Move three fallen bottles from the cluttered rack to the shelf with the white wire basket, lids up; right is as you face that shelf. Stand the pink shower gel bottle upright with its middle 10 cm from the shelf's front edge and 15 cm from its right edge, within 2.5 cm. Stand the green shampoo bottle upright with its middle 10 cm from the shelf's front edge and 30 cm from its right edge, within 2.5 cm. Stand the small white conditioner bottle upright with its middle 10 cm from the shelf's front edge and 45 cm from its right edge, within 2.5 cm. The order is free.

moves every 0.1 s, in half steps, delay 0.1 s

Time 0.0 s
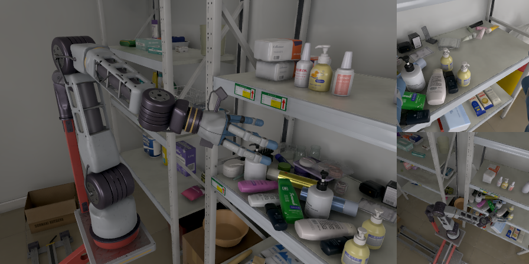C523 R537568394596528497498496400126t518426647i518574647m482574647r482426647e408528457

hold
R498498492500502502500t500504500i500496500m500496500r500504500
R495494478502504504500t500507500i500493500m500493500r500507500
R488486458504506506500t500510500i500490500m500490500r500510500
R482476437504510508500t500510500i500490500m500490500r500510500
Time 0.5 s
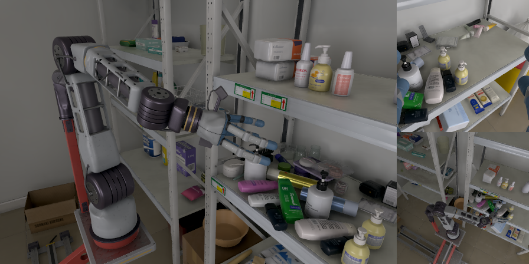C523 R536568391595530495496497400120t518432647i518568647m482568647r482432647e409528457

R477470423504514510500t500509500i500490500m500490500r500510500
R471466419504516512500t500507500i500490500m500490500r500510500
R467464417503518514500t500505500i500489500m500489500r500511500
R463464419503520514500t500505500i500489500m500489500r500511500
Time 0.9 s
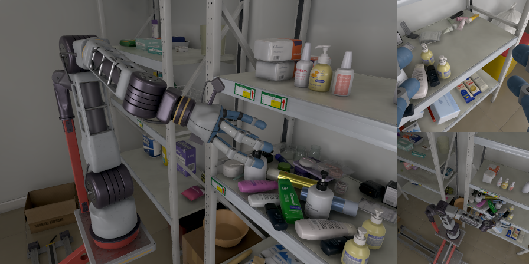C523 R529560372591539485485499401094t518444647i518554647m482554647r482446647e415527456

R465468425504518512500t500506500i500496500m500496500r500504500
R468472437504516510500t500507500i500496500m500496500r500504500
R476480449504514508500i500500499m500500499r500500499
R483484465502510506500t500506500i500484499m500484499r500516499
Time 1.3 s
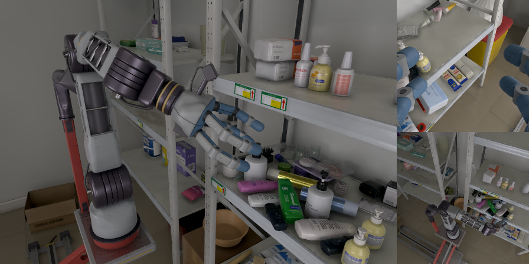C523 R522554357585547476473500404081t518451647i518548647m482548647r482452647e418526453

R491492480500506504500t500498500i500499500m500499500r500501500
R496496494500504502500t500500499i500501500m500501500r500499500
Rt500502500i500499500m500499500r500501500
Ri500502500m500502500r500498500
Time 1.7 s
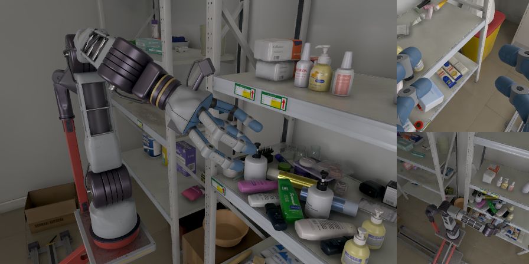C523 R521553355583548474470500405076t518452647i518544647m482544647r482456647e419526452

Rt500502500
R502504500
R502512500e506510502
R502522502e512522504
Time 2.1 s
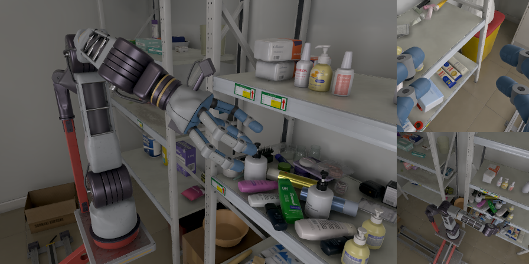C523 R521554355583548474470500405075t518454647i518545647m482545647r482455647e419526452

R502532502e516534509
R500538500e518540509
R502548502e518542509
R500554500e516542509
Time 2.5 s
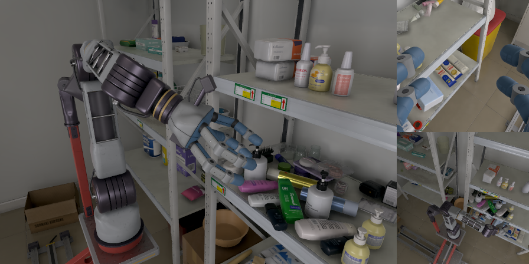C523 R521563355583548474470500405075t518454647i518545647m482545647r482455647e423535454

R500548500e516542507
R500542500e516542507
R500540500e514542506
R500542500e514542504
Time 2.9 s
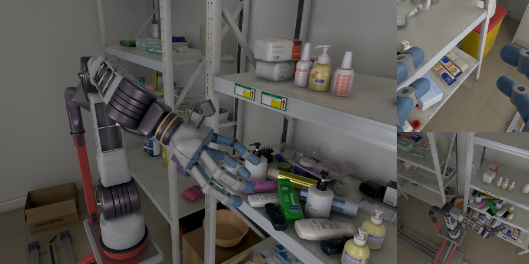C523 R521573355583548474470500405075t518454647i518545647m482545647r482455647e426544456

R500542500e512542504
R498544498e512542504
R498542498e512542504
R500540500e510542504
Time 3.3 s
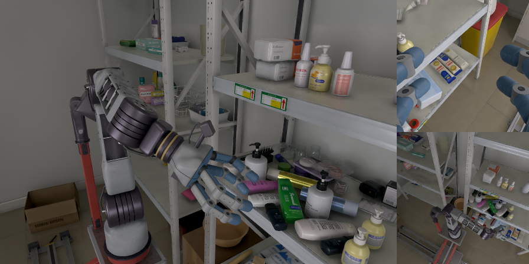C523 R521582355583548474470500405075t518454647i518545647m482545647r482455647e428553457

R500542502e508542504
R500544500e508542502
R498542498e508542502
R498542498e508542502
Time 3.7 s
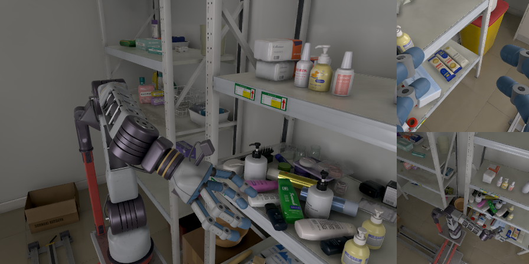C523 R521590355583548474470500405075t518454647i518545647m482545647r482455647e430560458

R500542500e506542502
R500542500e506542502
R500540500e504542502
R500540500e504542500
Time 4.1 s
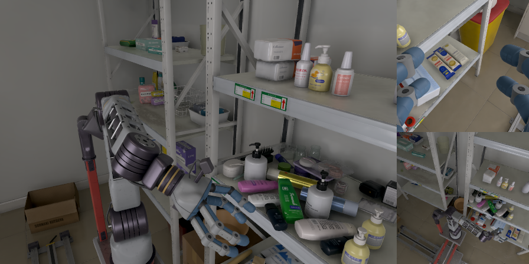C523 R521601355583548474470500405075t518454647i518545647m482545647r482455647e431571458

R498538500e502542500
R498530500e502542500
R500518500e502530500
R500508500
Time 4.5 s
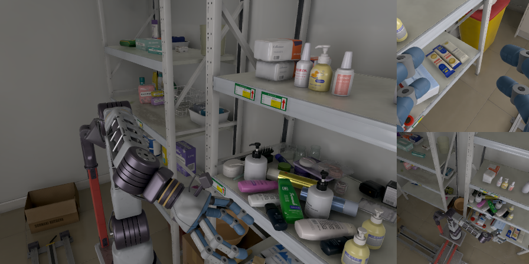C523 R521607355583548474470500405075t518454647i518545647m482545647r482455647e432579459

hold
hold
hold
hold
B500498502
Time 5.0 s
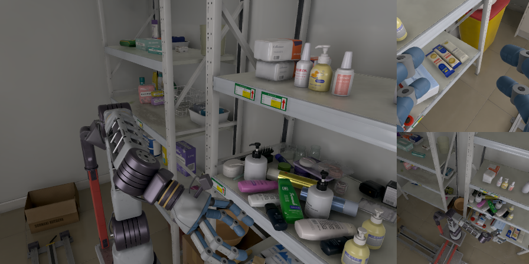C523 R521607355583548474470500405075t518454647i518545647m482545647r482455647e432579459

B500493510
B500485522
B500476534
B499468545
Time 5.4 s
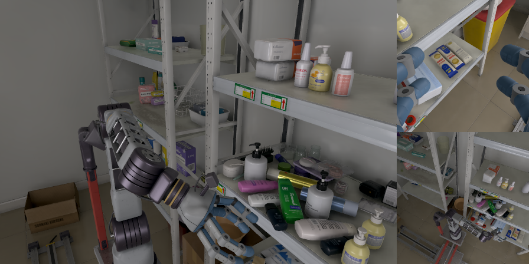C523 R527607359585548479476500403075t518454647i518545647m482545647r482455647e432579457

B497461556
B496455564
B493450570
B489448574
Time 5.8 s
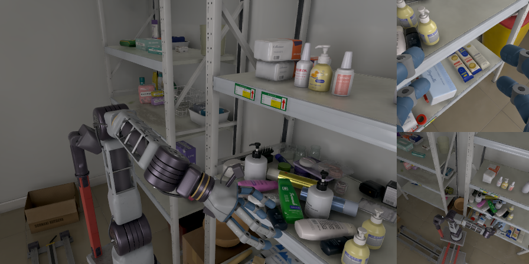C523 R542607372587548494494500400075t518454647i518545647m482545647r482455647e430579452

B487446577
B484446578
B480449576
B479453572
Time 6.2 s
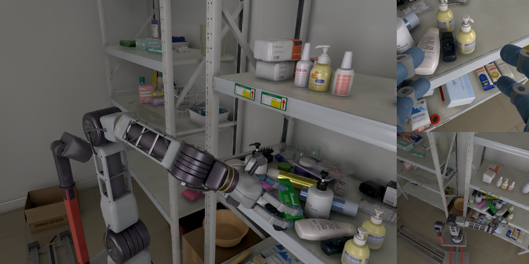C523 R554607389586548515517500401075t518454647i518545647m482545647r482455647e427579441

B479458567
B479465560
B481471551
B484478540
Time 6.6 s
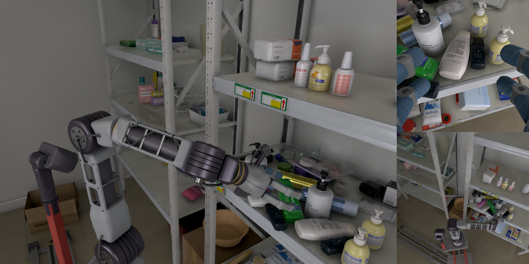C523 R556607403582548530535500406075t518454647i518545647m482545647r482455647e422579430

B488485528
B493492516
hold
hold
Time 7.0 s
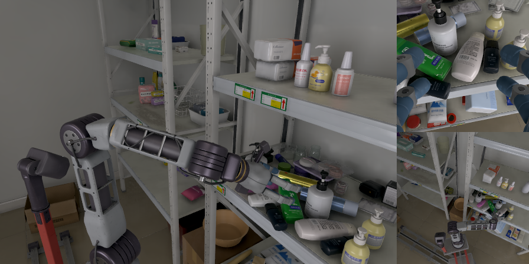C523 R556607406580548535540500408075t518454647i518545647m482545647r482455647e420579426

hold
hold
hold
R504504508498496500500t500503500i500497500m500497500r500503500
R507508518496488502500t500505500i500494500m500494500r500506500
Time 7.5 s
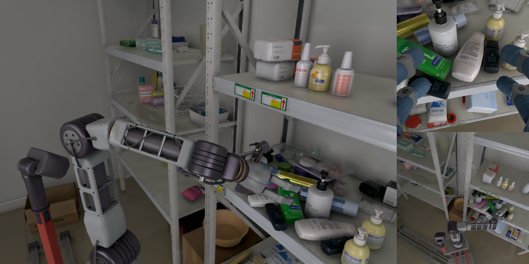C523 R556607406580548535540500408075t518454647i518545647m482545647r482455647e421579426

R513516532492480504500t500515498i500478497m500478497r500522497
R518522545490474506500t500501500i500498500m500498500r500502500
R522526553488470506500i500504500m500504500r500495500
R522528557488468504500
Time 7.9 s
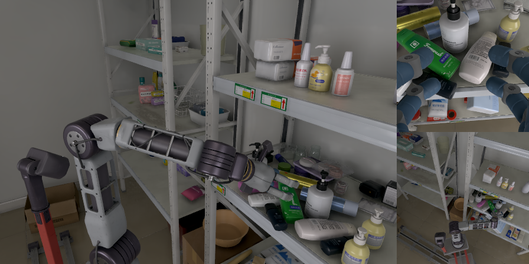C523 R559611414572553544554496416056t518462646i518534646m482534646r482466646e427579423

R522530557488466504500
R522528557490466506500r500498500
R520528557490466506500
R520528559490466504500i500501500m500501500
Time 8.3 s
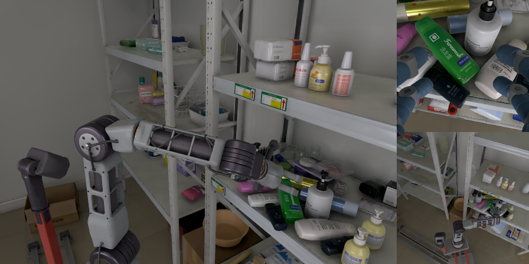C523 R563617425560559554571491430067t518458647i518541646m482541646r482458646e435579420

R522530559490466504500
R522530559492466504500
R522530559492464504500
R522530559492464502500
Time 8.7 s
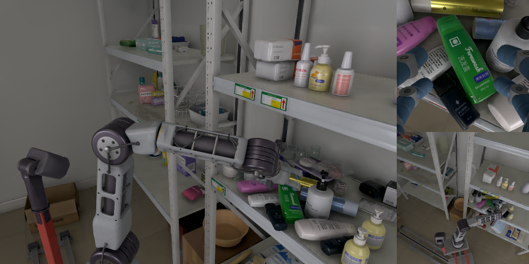C523 R567623439543565562587489451068t518458647i518542646m482542646r482458647e447580418

R522530559492466502500
R522530559492466504500
R524532559490466506500
R524532557490466506500
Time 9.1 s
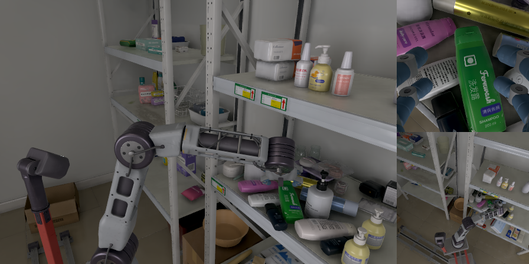C523 R571631453522571567597489479068t518458647i518542646m482542646r482458647e465585419

R526530553488468508500
R528528547484472509500
R529524537478482513500
R525518525473490517500
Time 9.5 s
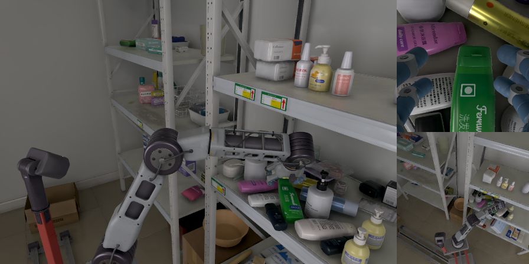C523 R576637463505578563600493501068t518458647i518542646m482542646r482458647e478590422

R518512513469498517500
R512506506469504515500
R506498500474508513500
R504498498478508509500
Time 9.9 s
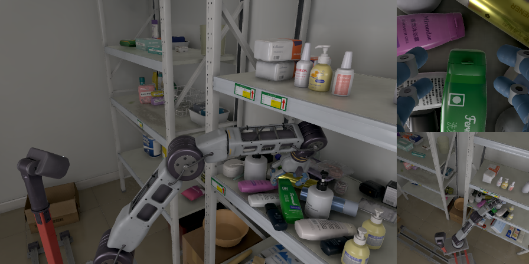C523 R580640466492590542600507503068t518458647i518542646m482542646r482458647e493600429

R500498498484506505500
R500500500488504504500
hold
hold
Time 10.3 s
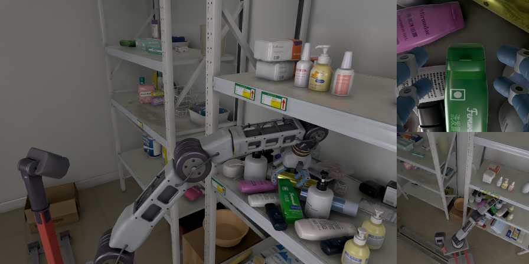C523 R580640465490594533599511498068t518458647i518542646m482542646r482458647e495601431

R500506498498500500500
R498512494494500500500
R498518492492500500500
R498524492492500498500
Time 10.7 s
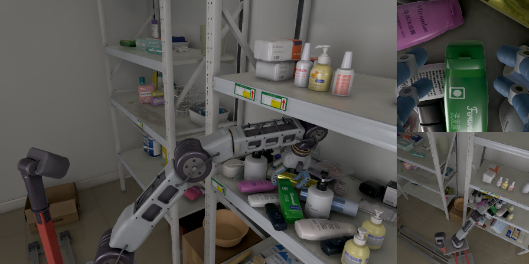C523 R580641464490595529599511497068t518458647i518542646m482542646r482458647e494601431

R498524496494500498500
R498520496496500500500
R500516498
R500512500
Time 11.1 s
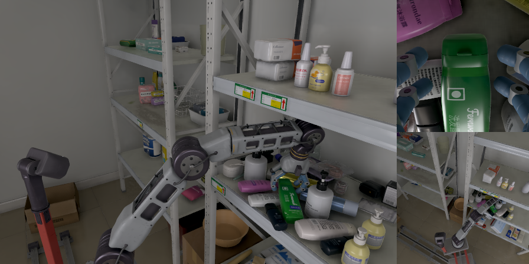C523 R580646463491596526599511496068t518458647i518542646m482542646r482458647e493600432

hold
hold
hold
Rt500504500i500496500m500496500r500504500
Rt500507500i500493500m500493500r500507500
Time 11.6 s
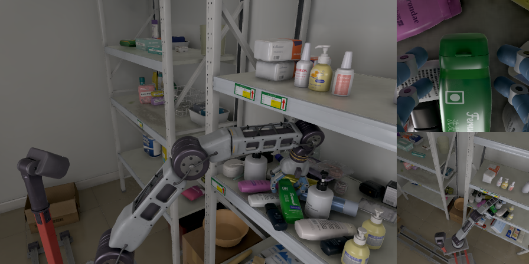C523 R580647463491596526599511496067t518459647i518542646m482542646r482458647e493600432

Rt500510500i500490500m500490500r500510500
Rt500511500i500489500m500489500r500511500
Rt500510500i500489500m500489500r500511500
Rt500504499i500494499m500493499r500507499
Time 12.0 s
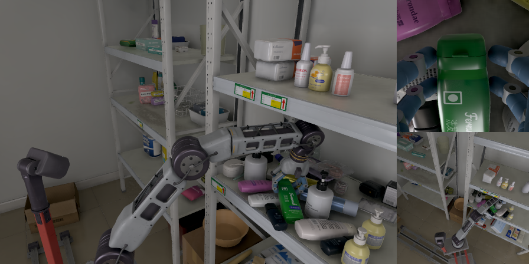C523 R580647463491596526599511496046t518469647i518531647m482534647r482466647e493600432

Rt500509497i500485496m500480495r500519495
Rt500517493i500474490m500468489r500530489
Rt500519494i500473490m500467489r500532489
Ri500474491
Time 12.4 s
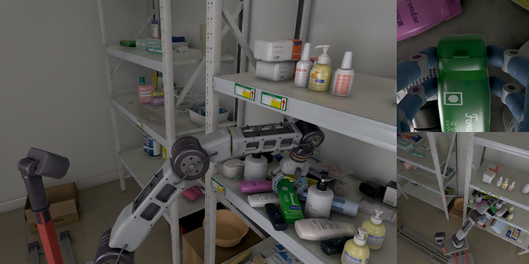C523 R580647463491596526599511496040t518472646i518528646m482533646r482468646e493600432

Rt500517494
hold
hold
R500488500
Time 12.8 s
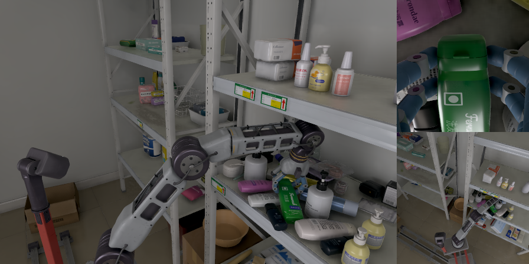C523 R580647463491596525599511496040t518472645i518528646m482533646r482468646e493600432

R500478500498500500500
R500474500496502502500
R500476502492508506500
R496484502488516512500
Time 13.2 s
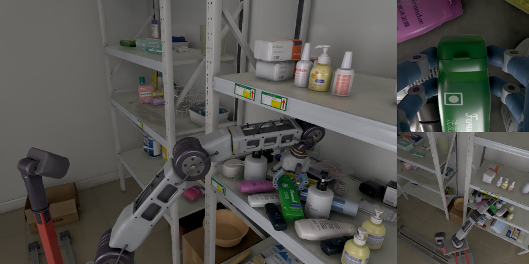C523 R580643463490597524599512495040t518472645i518528645m482533646r482468646e494601432

R492492504485522515500
R490498502485526517500
R488498498487528518500
R486500494491530516500
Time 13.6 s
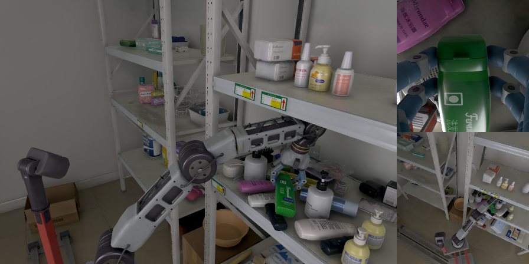C523 R577642463481597517594523474040t518472645i518528645m482533646r482468646e499606435

R486500492493532516500t500521494i500471489m500465488r500534488
R484500487497532516500
R485502483503532516500
R483500477507532516500
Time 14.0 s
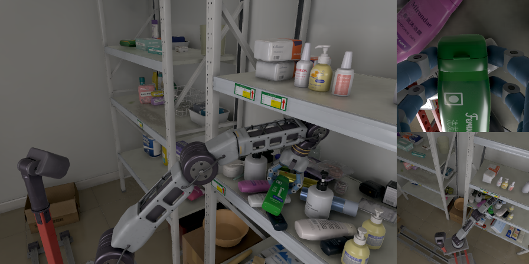C523 R574642461476595519584531455039t518472646i518528645m482533646r482468646e499606434

R483504475511530516500
R479502469515528515500
R475498463520528511500
R472496453522526505500
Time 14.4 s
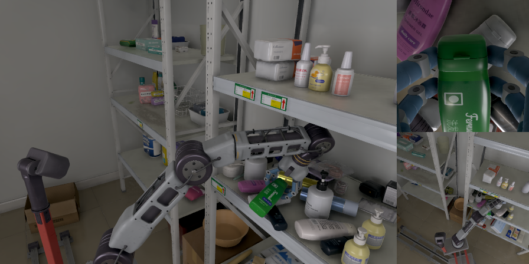C523 R569642455472588538566546441039t518472646i518528645m482533646r482468646e493600425

R470494445522524495500
R468488439521522485500
R468482437517520477500
R472478437509518472500
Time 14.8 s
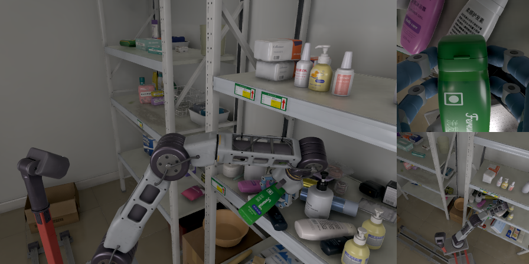C523 R564641444485583554560551439039t518473646i518528645m482533646r482468646e481592418

R474474439505516470500
R474472443501516468500
R474470445499516468500
R476470445497516470500
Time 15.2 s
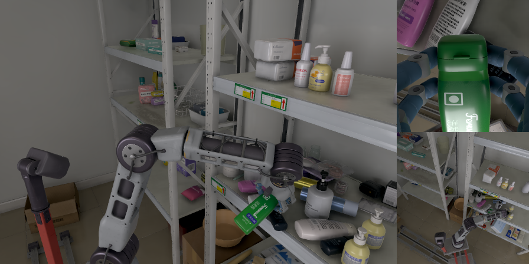C523 R558634430515580558563537432039t518473646i518528645m482533646r482468646e457582415

R478470445495516470500
R476468447495518470500
R476468449495520470500
R476470449495520470500
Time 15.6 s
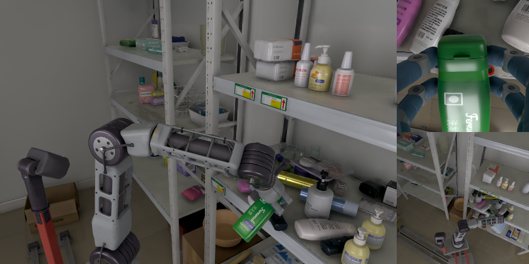C523 R554628419541575552560521423039t518473646i518528645m482533646r482468646e439579418

R476470449495520472500
R478468449495522474500
R478468451495522474500
R480472455497520476500
